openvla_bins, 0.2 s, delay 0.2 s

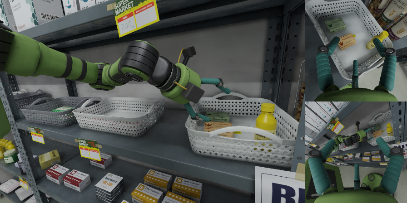R 55 -119 57, 9 -4 100, 100 3 -9, 102. L 158 1 411, 80 35 49, 60 -51 -62, 88. Camera 251, -8 -96 -25

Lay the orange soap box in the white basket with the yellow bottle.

128 128 128 128 128 128 255 128 128 128 128 128 128 221
